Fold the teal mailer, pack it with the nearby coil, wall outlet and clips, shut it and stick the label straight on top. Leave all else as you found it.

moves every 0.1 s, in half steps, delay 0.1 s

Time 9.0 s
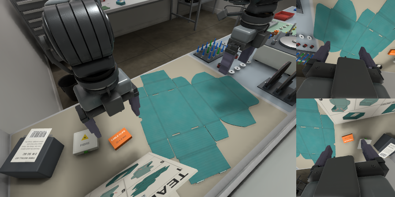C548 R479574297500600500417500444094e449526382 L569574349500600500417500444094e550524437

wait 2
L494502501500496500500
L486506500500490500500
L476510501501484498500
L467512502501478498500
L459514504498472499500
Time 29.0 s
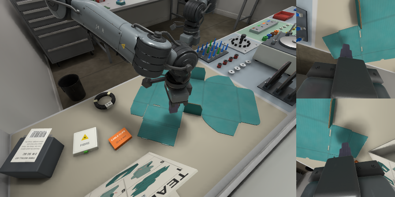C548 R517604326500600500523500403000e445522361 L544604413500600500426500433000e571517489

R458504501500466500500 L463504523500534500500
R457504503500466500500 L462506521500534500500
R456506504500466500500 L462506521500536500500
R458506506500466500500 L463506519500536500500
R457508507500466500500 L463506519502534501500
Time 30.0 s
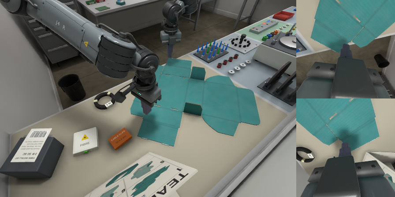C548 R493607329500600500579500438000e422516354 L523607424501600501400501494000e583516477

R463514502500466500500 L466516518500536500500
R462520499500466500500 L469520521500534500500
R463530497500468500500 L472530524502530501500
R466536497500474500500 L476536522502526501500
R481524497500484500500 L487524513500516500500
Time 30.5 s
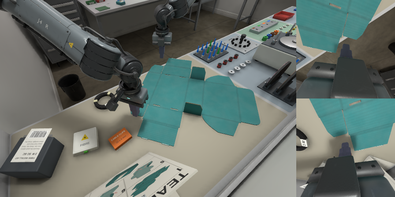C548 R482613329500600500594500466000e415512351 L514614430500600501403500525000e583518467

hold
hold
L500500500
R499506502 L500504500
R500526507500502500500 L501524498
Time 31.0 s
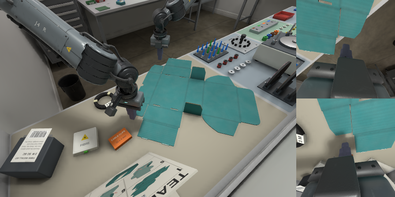C548 R481615329500600500596500470000e415511350 L513616431501600501405500530000e583518466

R503542514 L502542497500502500500
R503538514 L500536493
R504522512 L497522491
R504510515 L494510484e491504484
R506502521 L493502481
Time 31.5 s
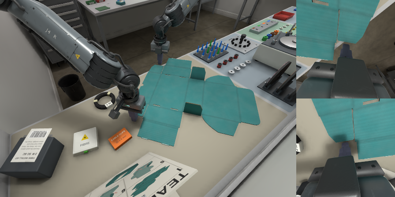C548 R481623332500600500595500470000e418514352 L512623429501600501405500531000e580520462

R505500518 L495500482
hold
L496498488
R505498518 L496496488
R505490518 L496488488
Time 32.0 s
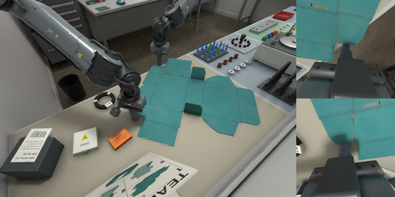C548 R481623333499600498595500469000e417514353 L512623428501600502405501531000e579520461

R506482516 L496478485
R506474516 L493470481
R506470521 L493464478
R508468524 L493462474
R508470524 L492466476
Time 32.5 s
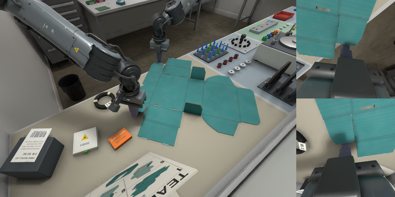C548 R482617334500600498595500469000e414512353 L512617427501600502405500531000e580520464

R502486508 L498484492
R494508487 L504506515
R492536476 L509538523
R495558482 L507558514
R499542497 L501542503
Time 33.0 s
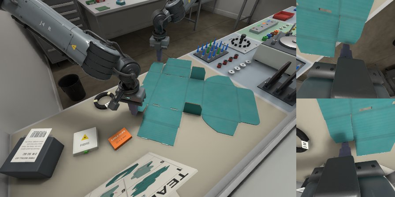C548 R481619333500600500595500470000e417513352 L512619428501600501405501531000e580520463

R503512509 L496512492
R502488511 L496488488e502500494
R503474514 L496474485
R507468519 L494466479
R508466524 L492464476
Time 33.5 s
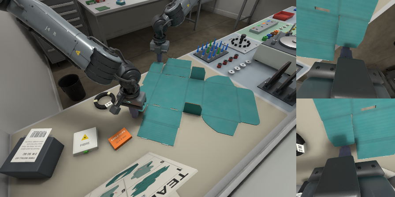C548 R482619334500600499595500469000e415513353 L512619427501600501405500531000e580520462

R509466533 L489466469
R511470538 L488470463
R513478542 L486476457
R514484548 L484482451
R517494554 L482492447
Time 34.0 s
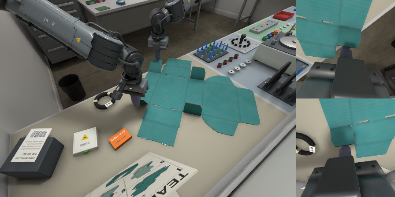C548 R485611344500600499595500470000e413513356 L509611417501600501405500531000e574522463

R519504558 L483502443
R519514558 L483514443
R518524553 L483524446
R512534539 L488534461
R506538523 L494538477e491498460
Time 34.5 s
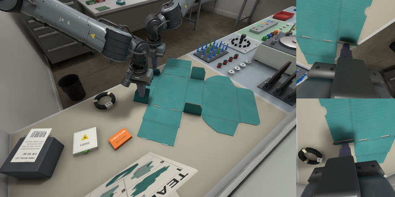C548 R490615359500600500595500470000e416517360 L504615403501600501405500531000e565525453

R503536509 L498536492
R502530501 L499528497
R498516499 L501516503
R498500496 L502500504
R494468487 L504468515
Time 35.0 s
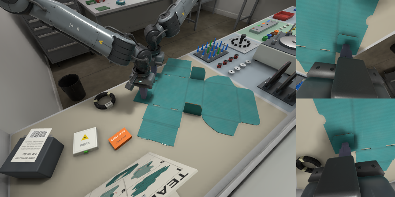C548 R491621361500600500595500470000e418517360 L503621401501600500405500531000e564524449

R490436472 L507436529
R486440460 L511438541
R484458448 L517456550
R482466445e489492491 L518468555
R484468448 L516470552
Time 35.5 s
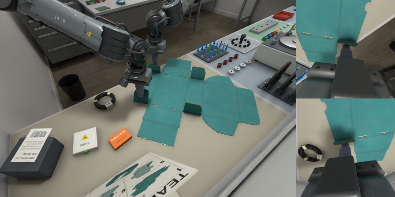C548 R487609350500600500595500470000e412514358 L507608411500600500405500531000e571523463

R489482469 L509482533
hold
hold
L500500500
hold
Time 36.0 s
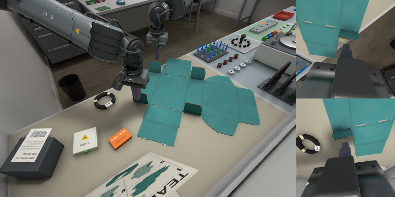C548 R485605345500600500595500470000e412514357 L508605416501600500405500531000e574522466

R505496503500500500540 L494500501
R529476517500500500540 L468506512
R557458533500500500540 L438512524
R577470544500500500540 L426516525
R588492549500500500540 L429522513
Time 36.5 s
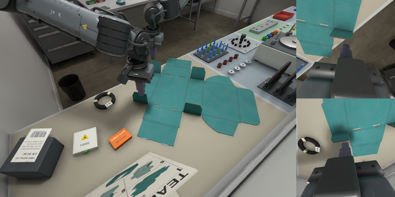C548 R494599350500600500595499470006e421518360 L499607420501600501405500531000e569524462

R588510552502500501540 L454530479
R584520554500500500540 L480534451
R577536551500500500540 L496522459
R562554548500500500537 Le497498486
R542576538
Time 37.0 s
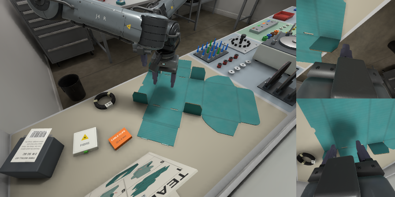C548 R517605364500600500595500470078e441522363 L490614414501600501405501531000e562525454

R521586519
R505566503
R500542500
R498530499
R499526497 L503502499
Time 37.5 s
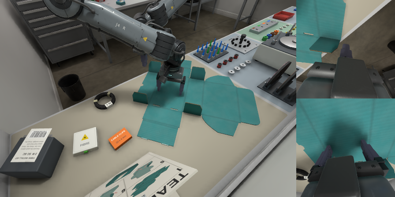C548 R521623368500600500595500470094e448522361 L490614414501600501405500531000e562525453

R498520499 L512502496
L526498493
L529486493
L527472492
L537460491
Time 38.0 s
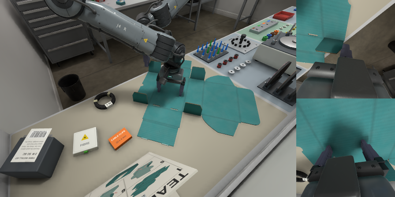C548 R521623368500600500595500470094e448522361 L495612412500600501405500531000e565525456

L552454487
L564462483
L569476479
L570492477
L569506479
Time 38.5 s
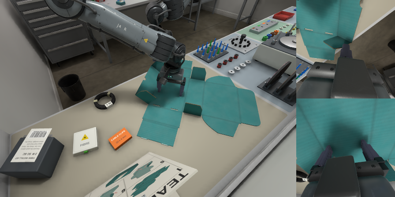C548 R522623368500600500595500469094e448522361 L509602408499600501405499531000e568524467

L563516482
L549520487
L522498496e507500500
R496520499 L506472502e483506515
L534466489e474504524
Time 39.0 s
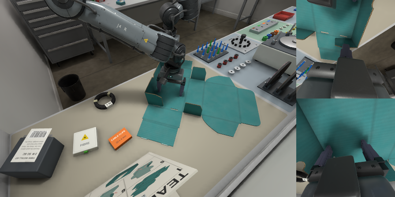C548 R522623368500600500595500469094e448522361 L520602404500600500405500531000e569523468

L570474477e479502520
L589484471e491502506
L591494472
L592498470
L592500470
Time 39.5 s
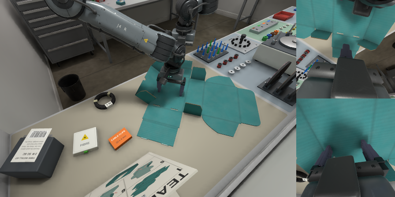C548 R522623368500600500595500469094e448522361 L540597398500600500405500531000e568523469

L591500472
L593502473
L593502473
L590506473
L573526477
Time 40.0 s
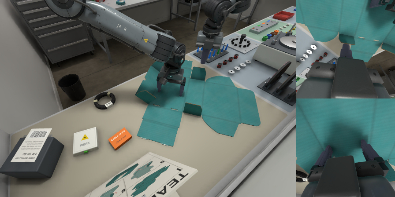C548 R522623368500600500595500469094e448522361 L566597389500600501405500531000e578521463

L554550483
L519570496
L491578506
L486552507
hold
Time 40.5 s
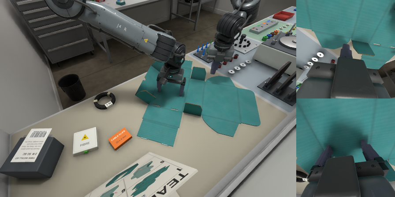C548 R522623368500600500595500469094e448522361 L573613387500600501405500531000e582519461

hold
hold
hold
hold
L492500502500502500500
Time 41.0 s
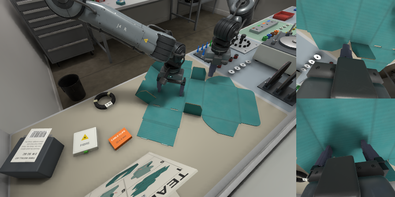C548 R522623368500600500595500469094e448522361 L573614387501600501405500531000e582519461

L483498501
L479488503498502496500
L479476506497500493500
L472466513496500488500
L461458515495500482500
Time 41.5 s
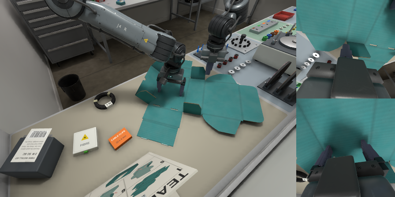C548 R522623368500600500595500469094e448522361 L567609388507600498405507532000e581519465

L449462519493500481500
L443470520493500481500
L438482521495500482500
L438494521495500482500
L441504521494502484500
